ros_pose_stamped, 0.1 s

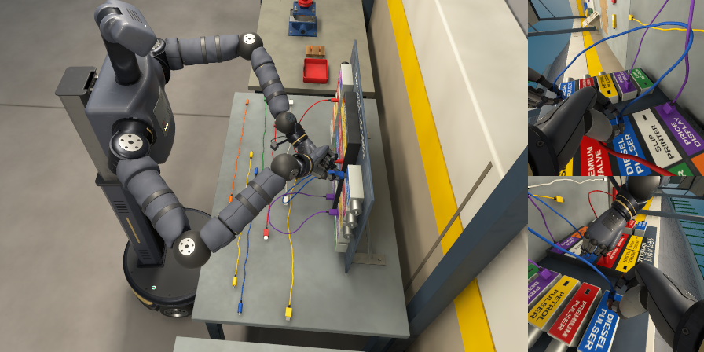R 653 -219 341, 82 -11 -57, 10 99 -5, 6, tips 16 32 124, 16 60 125, 7 45 63, -10 43 56, -22 42 50. L 657 -111 209, 82 -8 -57, 9 100 0, 6, tips 15 -31 124, 16 -60 126, 7 -44 63, -11 -43 56, -22 -42 51. Base. Camera 435 -960 1260, 0 62 -78, 100 -1 0
right_pose: {position: {x: 0.6534, y: -0.2194, z: 0.3409}, orientation: {x: 0.031, y: 0.885, z: -0.044, w: 0.462}}
right_gripper: {position: 0.0058}
right_thumb: {thumb_x: 0.0161, thumb_y: 0.0319, thumb_z: 0.1236}
right_index: {index_x: 0.0156, index_y: 0.0602, index_z: 0.1250}
right_middle: {middle_x: 0.0068, middle_y: 0.0451, middle_z: 0.0627}
right_ring: {ring_x: -0.0100, ring_y: 0.0430, ring_z: 0.0557}
right_little: {little_x: -0.0219, little_y: 0.0420, little_z: 0.0505}
left_pose: {position: {x: 0.6572, y: -0.1113, z: 0.2094}, orientation: {x: 0.038, y: 0.885, z: -0.022, w: 0.464}}
left_gripper: {position: 0.0057}
left_thumb: {thumb_x: 0.0146, thumb_y: -0.0314, thumb_z: 0.1242}
left_index: {index_x: 0.0155, index_y: -0.0597, index_z: 0.1257}
left_middle: {middle_x: 0.0069, middle_y: -0.0445, middle_z: 0.0627}
left_ring: {ring_x: -0.0106, ring_y: -0.0432, ring_z: 0.0560}
left_little: {little_x: -0.0219, little_y: -0.0420, little_z: 0.0506}
base: {forward: 0.0000, left: 0.0000, turn_left: 0.000}

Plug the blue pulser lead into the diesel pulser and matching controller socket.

right_pose: {position: {x: 0.6606, y: -0.2215, z: 0.3393}, orientation: {x: 0.032, y: 0.885, z: -0.045, w: 0.462}}
right_gripper: {position: 0.0000}
right_thumb: {thumb_x: 0.0170, thumb_y: 0.0454, thumb_z: 0.1198}
right_index: {index_x: 0.0176, index_y: 0.0463, index_z: 0.1202}
right_ring: {ring_x: -0.0101, ring_y: 0.0431, ring_z: 0.0556}
right_little: {little_x: -0.0215, little_y: 0.0420, little_z: 0.0504}
left_pose: {position: {x: 0.6642, y: -0.1104, z: 0.2082}, orientation: {x: 0.038, y: 0.886, z: -0.021, w: 0.461}}
left_gripper: {position: 0.0000}
left_thumb: {thumb_x: 0.0163, thumb_y: -0.0466, thumb_z: 0.1198}
left_index: {index_x: 0.0182, index_y: -0.0429, index_z: 0.1197}
left_middle: {middle_x: 0.0069, middle_y: -0.0446, middle_z: 0.0627}
left_ring: {ring_x: -0.0107, ring_y: -0.0434, ring_z: 0.0560}
left_little: {little_x: -0.0218, little_y: -0.0420, little_z: 0.0512}
base: {forward: 0.0001, left: 0.0000, turn_left: 0.000}
